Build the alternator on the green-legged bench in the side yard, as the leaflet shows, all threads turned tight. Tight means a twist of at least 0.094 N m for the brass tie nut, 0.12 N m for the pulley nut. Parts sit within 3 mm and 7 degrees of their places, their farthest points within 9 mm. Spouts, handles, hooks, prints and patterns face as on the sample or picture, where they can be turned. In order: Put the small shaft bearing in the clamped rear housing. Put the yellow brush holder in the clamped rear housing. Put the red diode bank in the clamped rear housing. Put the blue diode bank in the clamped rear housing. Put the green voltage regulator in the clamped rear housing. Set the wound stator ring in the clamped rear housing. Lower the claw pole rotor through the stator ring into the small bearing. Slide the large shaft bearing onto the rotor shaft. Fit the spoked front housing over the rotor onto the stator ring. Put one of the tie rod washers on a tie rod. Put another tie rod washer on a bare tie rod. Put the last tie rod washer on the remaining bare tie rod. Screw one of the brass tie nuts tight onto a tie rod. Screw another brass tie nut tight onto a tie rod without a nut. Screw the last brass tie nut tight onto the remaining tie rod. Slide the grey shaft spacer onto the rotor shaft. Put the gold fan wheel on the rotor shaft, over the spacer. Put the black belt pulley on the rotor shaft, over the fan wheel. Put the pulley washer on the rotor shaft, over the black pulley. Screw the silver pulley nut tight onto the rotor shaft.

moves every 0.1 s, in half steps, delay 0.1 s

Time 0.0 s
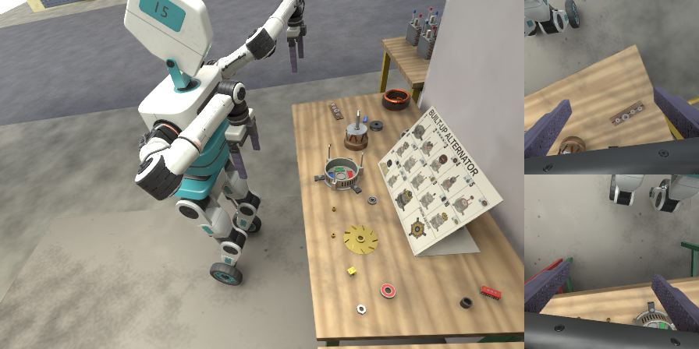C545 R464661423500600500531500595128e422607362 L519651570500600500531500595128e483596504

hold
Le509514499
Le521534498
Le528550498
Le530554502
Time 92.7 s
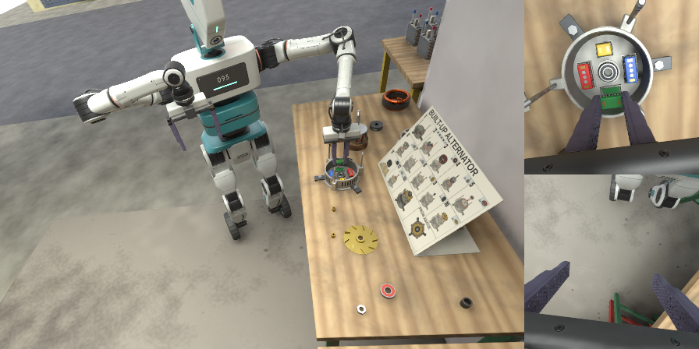C545 R419655452500600500593500536128e345601446 L547710459500600500400500503031e560616528

L500528500
L500526500
L500524500
L500518500
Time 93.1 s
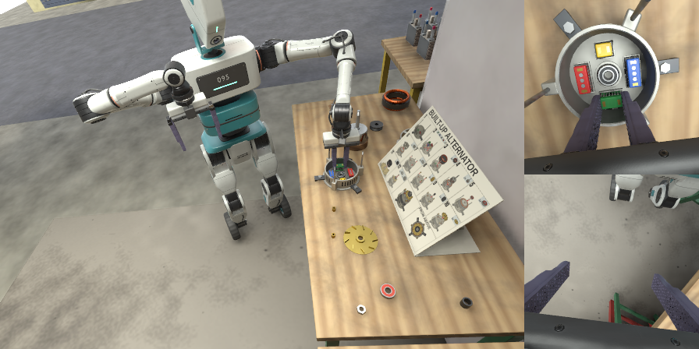C545 R419655452500600500593500536128e345601446 L547716459500600500400500502031e560619527

hold
L500504500
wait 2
L500504500498500501510
L500504500498500501508
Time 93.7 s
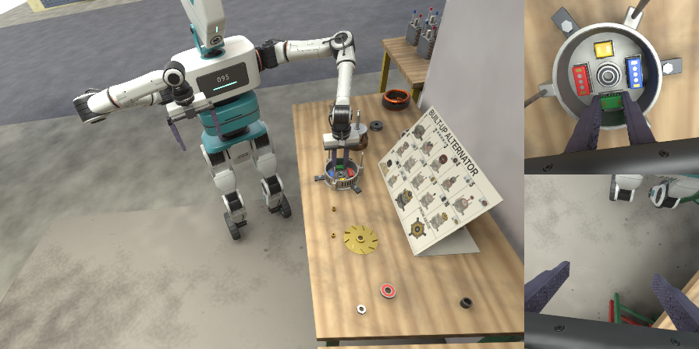C545 R419655452500600500593500536128e345601446 L547718459500600500400500502031e560620526

hold
hold
hold
hold
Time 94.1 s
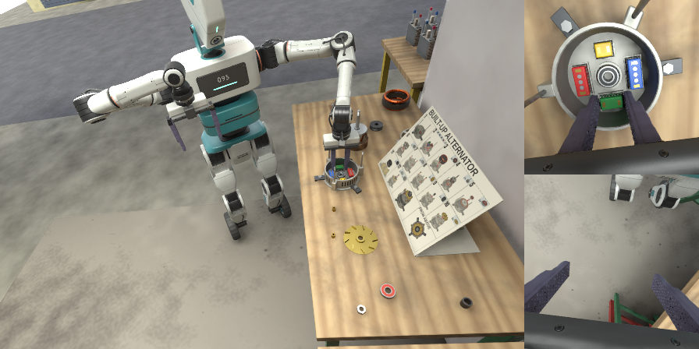C545 R419655452500600500593500536128e345601446 L547718459500600500400500502039e560620527

L500486500
L500460500
L504438502
L511428505500502500500
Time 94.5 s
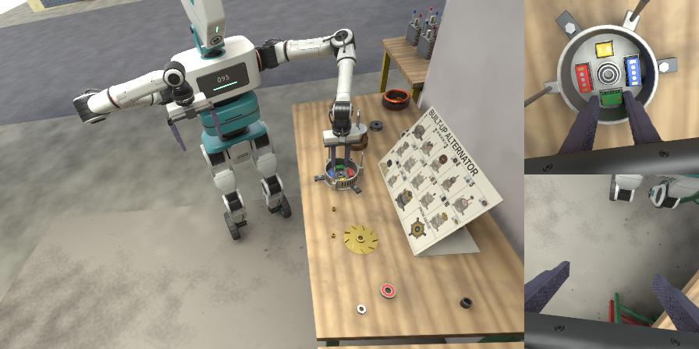C545 R419655452500600500593500536128e345601446 L547713459500600499400500502039e560618528

L532434515502504499500e506474530
L559444530502504499500e510482544
L579458543501504502500e513494556
L587468550501506502500
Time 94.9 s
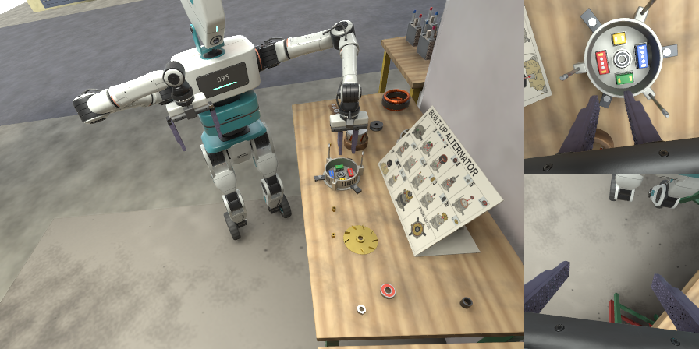C545 R419655452500600500593500536128e345601446 L556699464500600500400500504039e562613535

L586474553502506499500
L586478556502506499500
L583482560500508500500
L583486563500508500500
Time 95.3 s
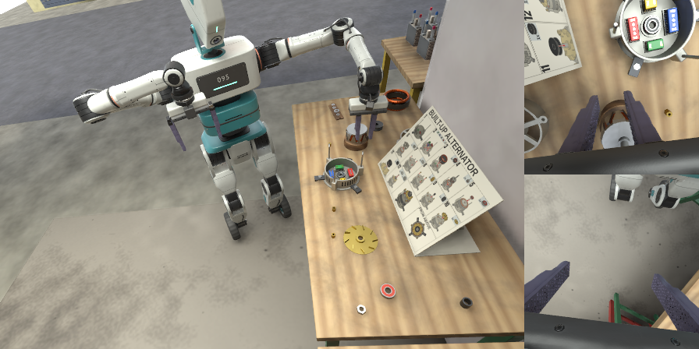C545 R419655452500600500593500536128e345601446 L575693476499600500400499509039e565615548

L581486566501506497500
L578488570501506497500
L577492571502506499500
L575494573502506499500
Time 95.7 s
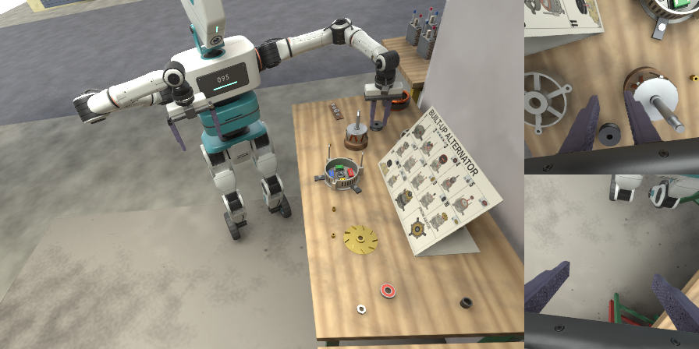C545 R419655452500600500593500536128e345601446 L593691491500600499401500515039e565619560

L570494576502506499500
L566496581502506499500
L565498582500506500540
L562500586500506500540
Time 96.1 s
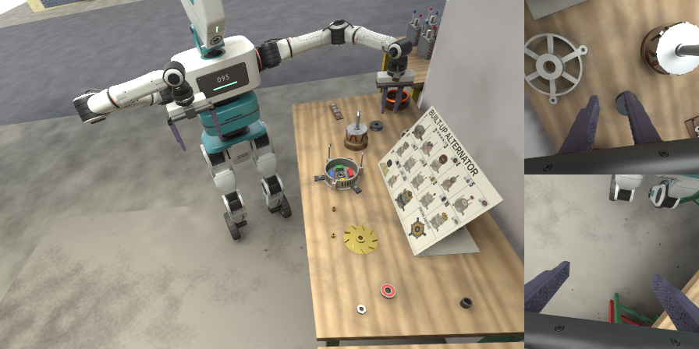C545 R419655452500600500593500536128e345601446 L608690509500600500402500519039e565623569

L558502586502506499540
L555504589502508499540
L553506590502508499540
L550510592502506499540
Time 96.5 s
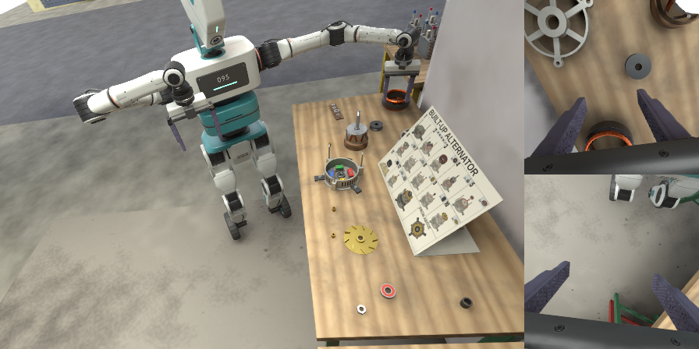C545 R419655452500600500593500536128e345601446 L620690526499600499403499524079e563626575

L543514594502506499540
L542516595502506499528
L539524594502506499500
L534532590501506497500
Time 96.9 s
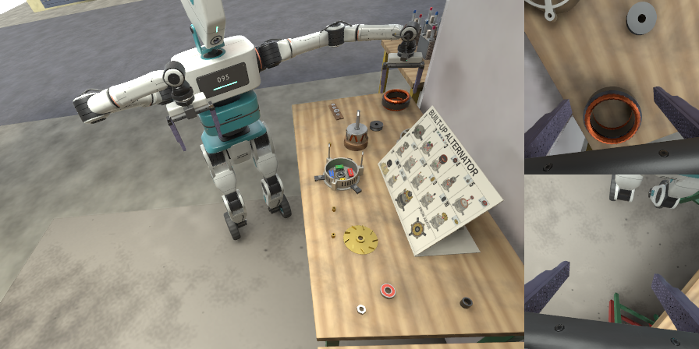C545 R419655452500600500593500536128e345601446 L630693547499600500404499528128e562629579

L527538573501504497500
L516542545500504500500
L508532519
L504514507
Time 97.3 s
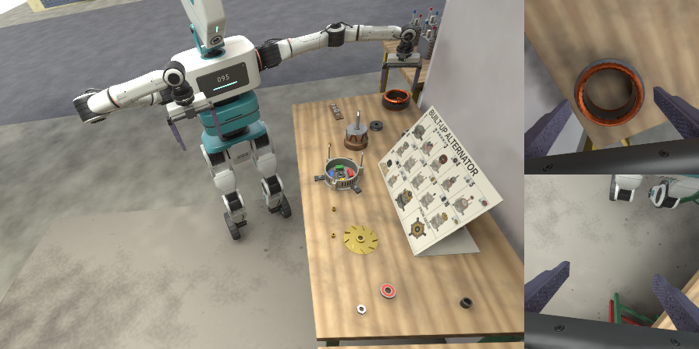C545 R419655452500600500593500536128e345601446 L635702563499600499405500532128e562629579

L501502502502500499500
hold
hold
L505510497
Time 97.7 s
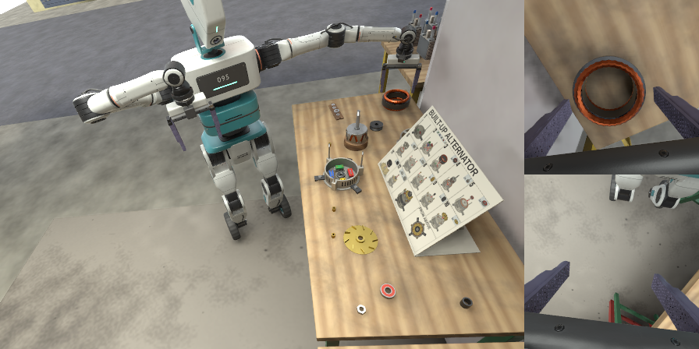C545 R419655452500600500593500536128e345601446 L636703563500600500405500533128e562630579

L507522496
L505524497
L502520499
L500518500
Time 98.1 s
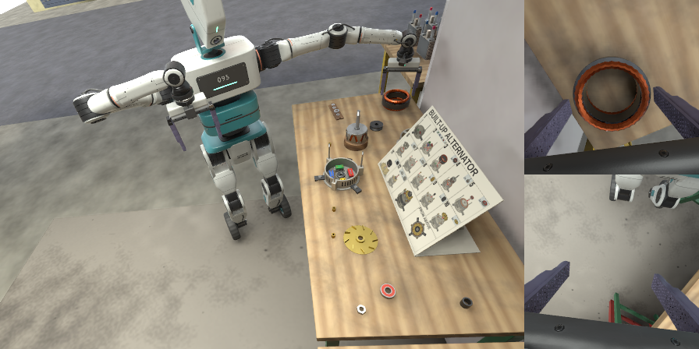C545 R419655452500600500593500536128e345601446 L637707563500600500405500533128e563629576

L500518500
L500512500
hold
hold
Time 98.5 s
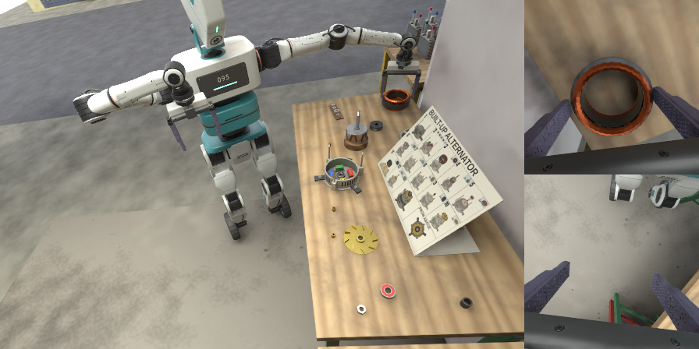C545 R419655452500600500593500536128e345601446 L637710563500600500405500533128e564630575

L500500500500500500460
L500500500500500500460
L500500500500500500460
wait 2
L500500500500500500490
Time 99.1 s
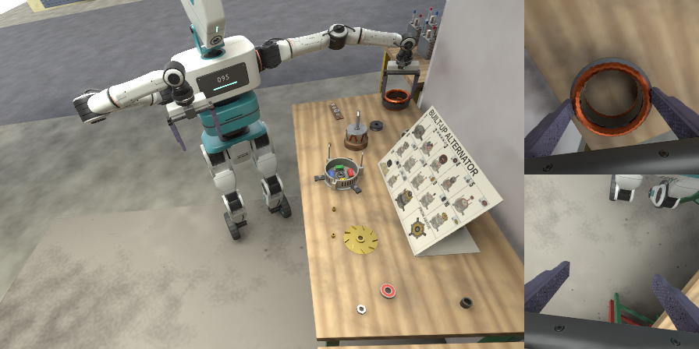C545 R419655452500600500593500536128e345601446 L636710563500600500405500533119e564630575

L500500500500500500490
L501500502500500500490
hold
hold
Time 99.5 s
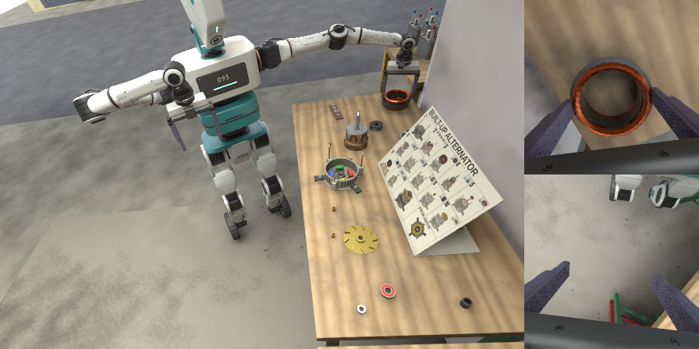C545 R419655452500600500593500536128e345601446 L636710563500600500405500532119e564630575

L500500500
hold
hold
L498474497
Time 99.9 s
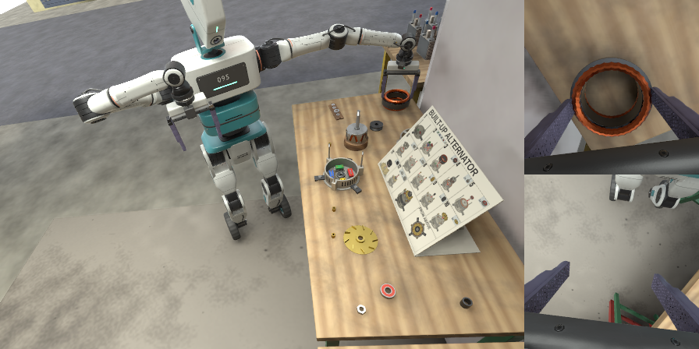C545 R419655452500600500593500536128e345601446 L637710563500600500405500533119e564630575

L492450488500502500500
L476432463
L459422443499504498500
L453426426
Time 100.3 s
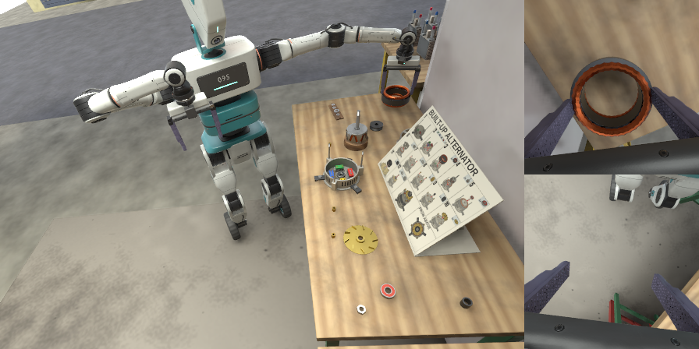C545 R419655452500600500593500536128e345601446 L633700558500600501406499533119e562630580

L450440418497504499500
L448450412498506501500
L448452407
L450456404497504499500
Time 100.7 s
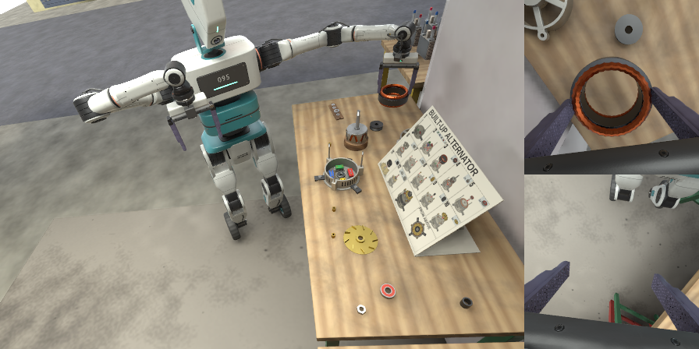C545 R419655452500600500593500536128e345601446 L622689540500600501407500536119e561630583

L453458404497506499500
L451462405500506500500
L451462405500506500500
L453464404
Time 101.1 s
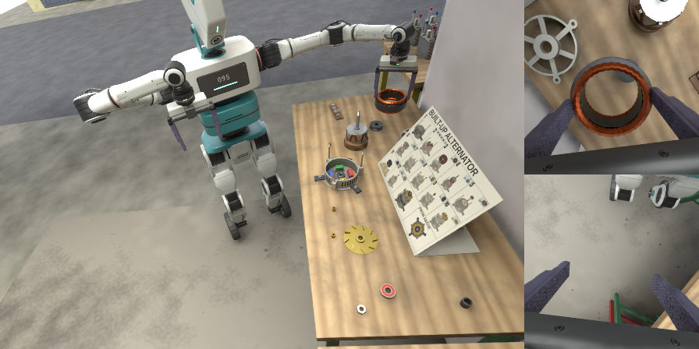C545 R419655452500600500593500536128e345601446 L612681519500600501408500540119e563627577

L453466404498504501500
L449468406500506500500e505466443
L448468407
L445468407499504498500
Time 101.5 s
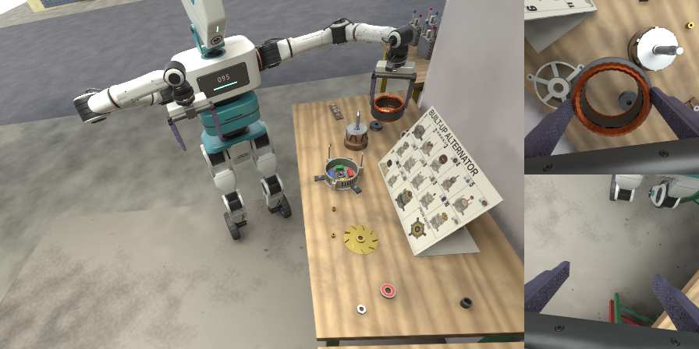C545 R419655452500600500593500536128e345601446 L601676498500600501410500543119e565621565

L440472410498506501500
L438474414498506501500
L434474416
L429476420499504498500
